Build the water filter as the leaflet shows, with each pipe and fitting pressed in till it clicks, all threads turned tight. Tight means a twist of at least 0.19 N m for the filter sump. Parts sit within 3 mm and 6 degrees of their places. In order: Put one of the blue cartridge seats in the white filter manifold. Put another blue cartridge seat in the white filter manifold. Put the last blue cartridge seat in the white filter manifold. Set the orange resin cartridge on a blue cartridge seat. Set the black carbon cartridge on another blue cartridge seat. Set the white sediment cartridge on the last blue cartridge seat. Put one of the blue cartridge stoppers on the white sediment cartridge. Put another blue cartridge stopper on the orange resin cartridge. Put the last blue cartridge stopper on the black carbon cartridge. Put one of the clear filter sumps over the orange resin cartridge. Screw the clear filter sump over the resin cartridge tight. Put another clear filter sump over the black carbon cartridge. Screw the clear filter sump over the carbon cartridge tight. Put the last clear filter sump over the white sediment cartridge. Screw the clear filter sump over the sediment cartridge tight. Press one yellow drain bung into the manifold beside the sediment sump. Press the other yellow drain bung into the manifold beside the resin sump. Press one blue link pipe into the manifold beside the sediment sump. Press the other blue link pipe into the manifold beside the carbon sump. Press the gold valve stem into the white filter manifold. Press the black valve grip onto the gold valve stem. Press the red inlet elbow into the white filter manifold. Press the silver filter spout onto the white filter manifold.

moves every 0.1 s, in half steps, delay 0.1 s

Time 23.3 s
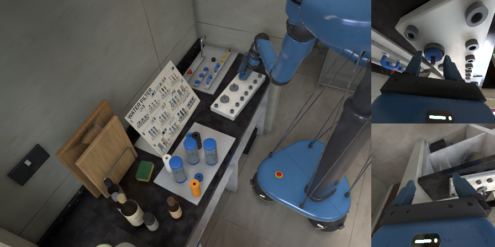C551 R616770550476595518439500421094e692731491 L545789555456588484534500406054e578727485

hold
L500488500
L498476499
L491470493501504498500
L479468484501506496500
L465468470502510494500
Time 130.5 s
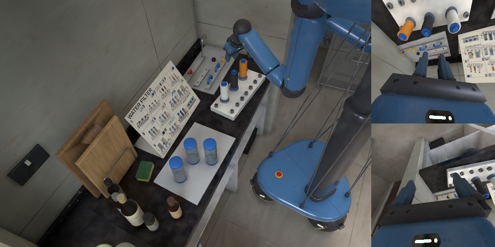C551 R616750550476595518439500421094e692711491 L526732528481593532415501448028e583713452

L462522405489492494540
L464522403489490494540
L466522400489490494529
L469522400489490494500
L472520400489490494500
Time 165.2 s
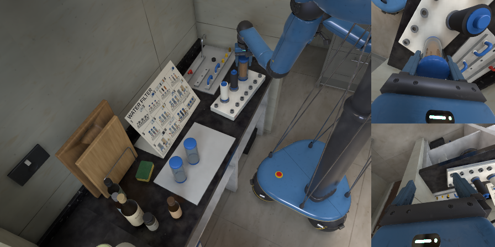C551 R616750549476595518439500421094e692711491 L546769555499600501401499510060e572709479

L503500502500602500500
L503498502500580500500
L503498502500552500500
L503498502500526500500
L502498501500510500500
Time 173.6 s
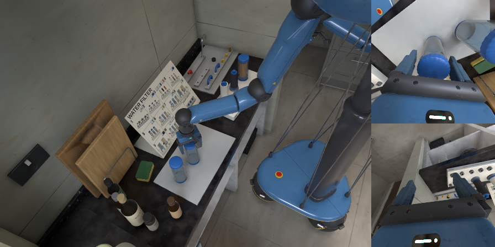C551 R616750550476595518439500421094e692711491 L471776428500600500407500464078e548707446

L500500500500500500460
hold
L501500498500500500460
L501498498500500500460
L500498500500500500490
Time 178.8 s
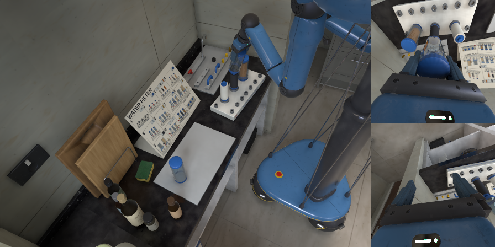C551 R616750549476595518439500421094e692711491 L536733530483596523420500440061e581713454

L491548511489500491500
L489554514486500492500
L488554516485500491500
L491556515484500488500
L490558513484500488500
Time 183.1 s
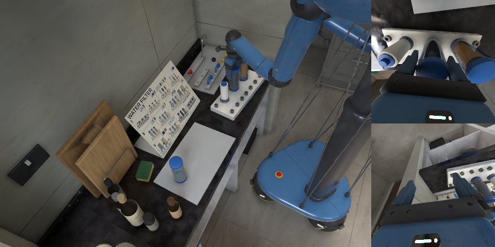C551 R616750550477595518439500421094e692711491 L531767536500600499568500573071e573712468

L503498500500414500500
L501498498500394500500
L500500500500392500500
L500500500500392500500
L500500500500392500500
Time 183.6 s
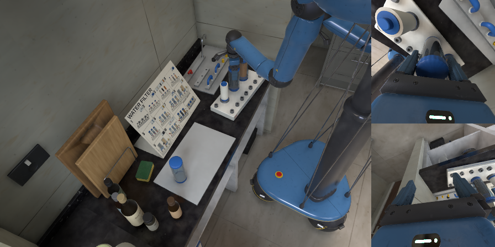C551 R616750549476595518439500421094e692711491 L531767536501600500491500600071e573712467

L500500500500392500500
L501500498500394500500
L501500498500394500500
L500498500500392500500
L500498500500392500500
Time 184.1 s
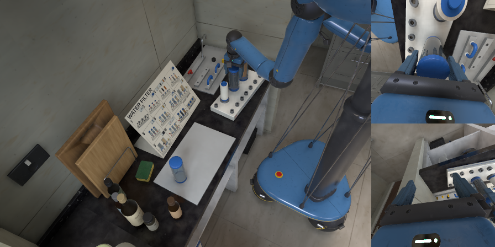C551 R616750550476595518439500421094e692711491 L532767535500600501415500553071e573712467

L500500500500392500500
L500500500500392500500
L500500500500392500500
L500498500500392500500
L500498500500392500500
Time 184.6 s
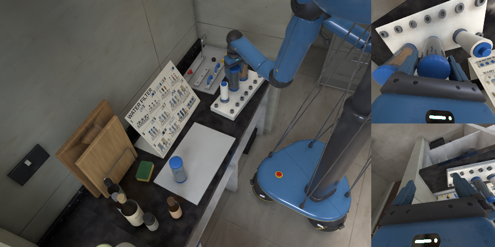C551 R616750550476595518439500421094e692711491 L531767535499600500416499445071e573712467

L500500500500392500500
L500500500500392500500
L500500497500392500500
L500498497500394500500
L501498498500394500500
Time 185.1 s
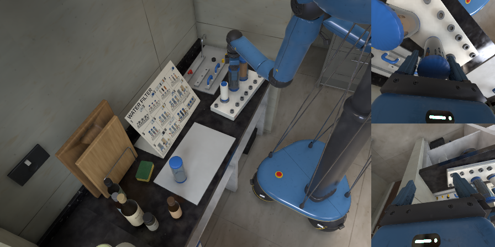C551 R616750550476595518439500421094e692711491 L531767535499600499494499400071e573712467

L500500500500392500500
L500500500500392500500
L500500500500392500500
L500500500500392500500
L500498500500392500500
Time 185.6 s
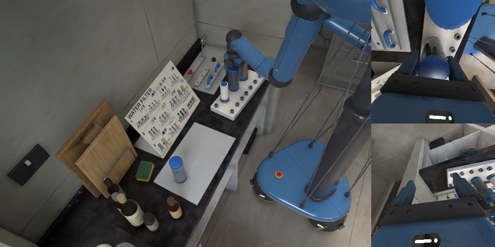C551 R616750550476595518439500421094e692711491 L531767535500600499582499443071e573712468

L501498498502392501500
L501500498502400501500
L500500500500438500500
hold
L500500500500498500500
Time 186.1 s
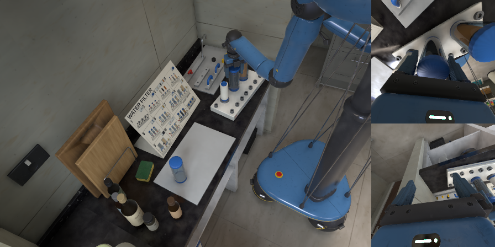C551 R616750549476595518439500421094e692711491 L531767535500600500596500527071e573712467

L501500498500500500500
hold
L500500500500500500481
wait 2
L502498501
hold
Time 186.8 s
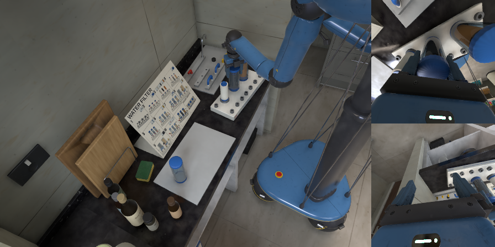C551 R616750550476595518439500421094e692711491 L532767535500600500596500528060e573712467

hold
L500498500500508500500
L500498500500546500490
L500498500500586500500
L500498500500604500500
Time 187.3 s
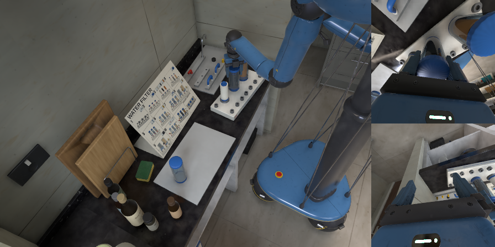C551 R616750550476595518439500421094e692711491 L532767535500600499599500513060e573712467

L500498500500608500500
L500498500500608500500
L500498500500608500500
L500498500500608500500
L500498500500608500500
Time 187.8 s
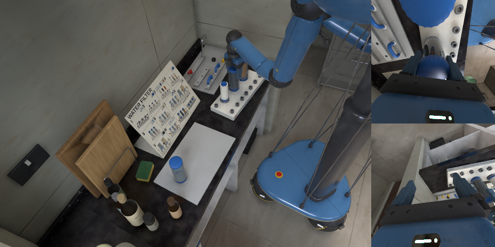C551 R616750550476595518439500421094e692711491 L532767535500600499556500417060e573712467

L500498500500608500500
L502498501500608500500
L502498501500608500500
L500498500500608500500
L500498500500608500500
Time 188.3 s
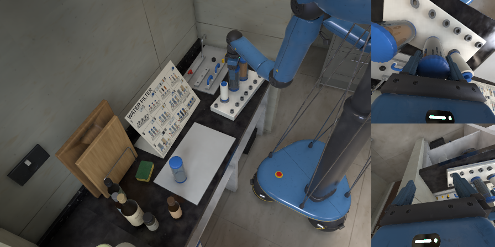C551 R616750549477595518439500421094e692711491 L531767535499600500458500409060e573712467

L502498501500608500500
L502498501500608500500
L502498501500608500500
L502498501500608500500
L502498501500608500500
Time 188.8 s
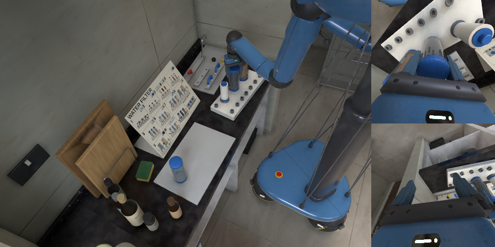C551 R616750549477595518439500421094e692711491 L531767535500600500402500480060e573712467

L502498501500608500500
L502498501500608500500
L502498501500608500500
L502498501500608500500
L502498501500608500500
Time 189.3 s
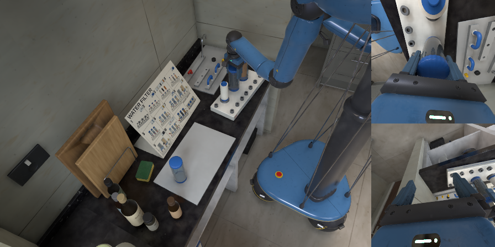C551 R616750549477595518439500421094e692711491 L531767535500600500440500580060e573712467

L502498501500608500500
L502498501500608500500
L502498501500608500500
L502498501500608500500
L502498501500600500500
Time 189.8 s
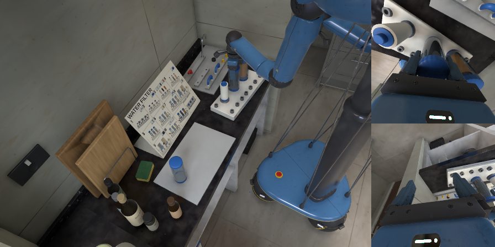C551 R616750549477595518439500421094e692711491 L532768535500600500537500593060e573712467

L502498501500562500500
L502498501500522500500
hold
hold
L502498501500498500511
hold
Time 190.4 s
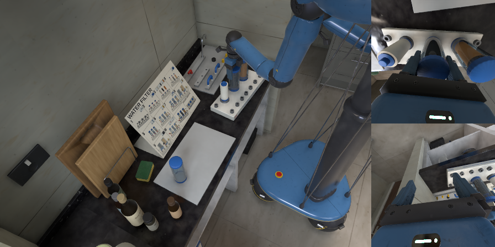C551 R616750549477595518439500421094e692711491 L532768535500600500569500572060e573712467

hold
L500498500500500500500
L501500498500492500500
L501500498500454500500
L500500500500414500500
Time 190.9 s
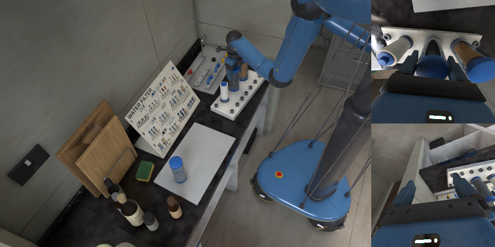C551 R616750550476595518439500421094e692711491 L532767535500600500564500577071e573712467

L500500500500396500500
L500500500500392500500
L500500500500392500500
L500500500500392500500
L500500500500392500500
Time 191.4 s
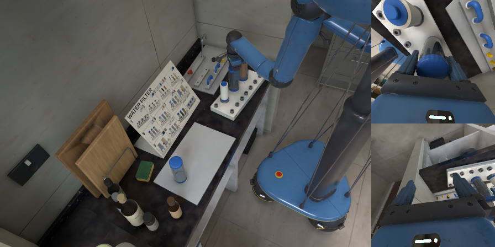C551 R616750550476595518439500421094e692711491 L532767535500600500471500596071e573712467

L500500500500392500500
L500500500501392498500
L500498500501392498500
L498498499500392500500
L500500500498392499500
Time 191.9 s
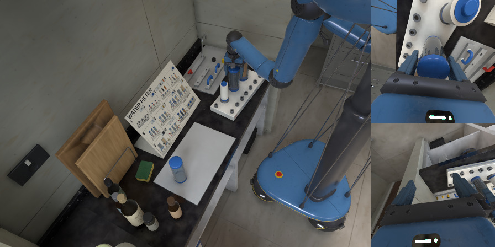C551 R616750550476595518439500421094e692711491 L532767535500600501403500524071e573712467

L501500498500392500500
L500498500500392500500
L500500500500392500500
L500500500500392500500
L500500500500394500500
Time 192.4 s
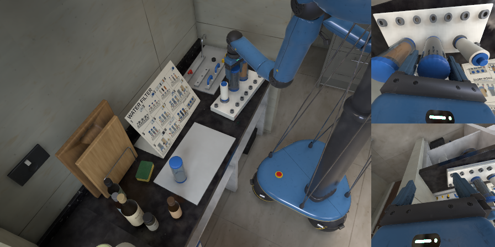C551 R616750550476595518439500421094e692711491 L532768535499600500429499429071e573712467

L500498500500394500500
L500498500500392500500
L501500498500392500500
L501500498500392500500
L500500500500392500500
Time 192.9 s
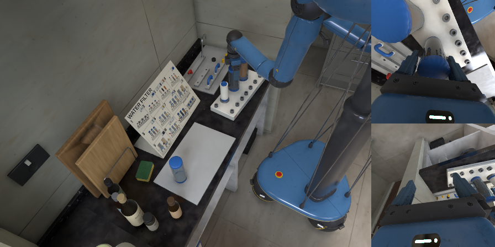C551 R616750550476595518439500421094e692711491 L532767535499600499513499401071e573712467

L500500500500392500500
L500500500500392500500
L500500500500392500500
L500500500502392501500
L500498500502394501500
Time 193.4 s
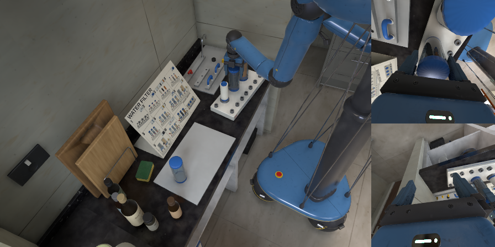C551 R616750550476595518439500421094e692711491 L532768535500600499596500471071e573712468

L501498498500400500500
L500500500500438500500
L500500500500478500500
hold
hold
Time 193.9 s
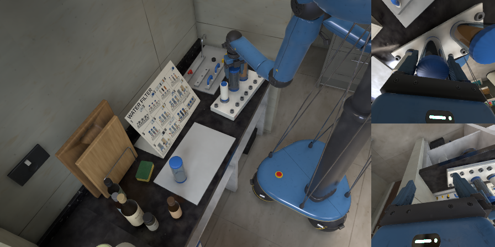C551 R616750550476595518439500421094e692711491 L532767535500600499596500529071e573712467

L500500500500502500481
hold
hold
hold
hold
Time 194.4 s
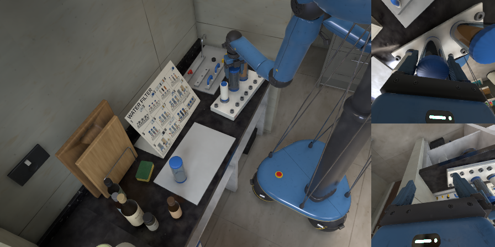C551 R616750550476595518439500421094e692711491 L532767535500600499596500528066e573712467

hold
L500500500500508500500
L500500500500546500500
L500500500500586500500
L500500500500604500500
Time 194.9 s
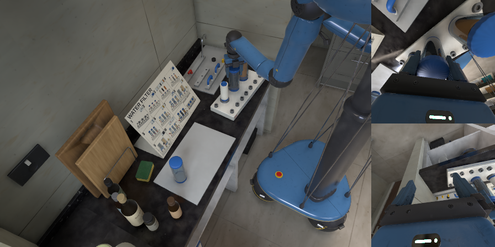C551 R616750550476595518439500421094e692711491 L531767535500600499599500513061e573712467

L500500500500606500500
L500500500500608500500
L500500500500608500500
L500500500500608500500
L500500500500608500500
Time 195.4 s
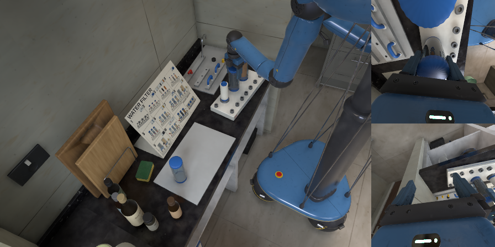C551 R616750550476595518439500421094e692711491 L532768535499600499556500417061e573712467

L500500500500608500500
L500500500500608500500
L499500502500608500500
L499500502500608500500
L499500502500608500500
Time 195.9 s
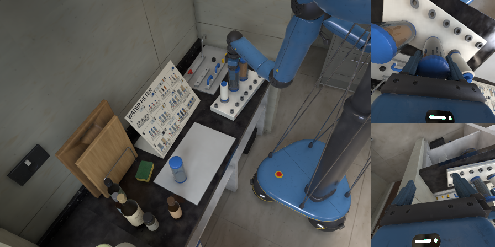C551 R616750549476595518439500421094e692711491 L532768535499600500458500409061e573712467

L499500502500608500500
L499500502500608500500
L500500503500608500500
L500500503500608500500
L500500503500608500500
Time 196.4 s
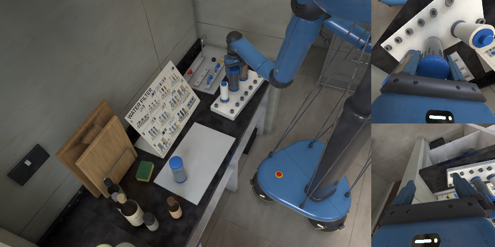C551 R616750549476595518439500421094e692711491 L531768535500600500401500490061e573712467

L500500503500608500500
L502500501500608500500
L502500501500608500500
L502500501500608500500
L502500501500608500500
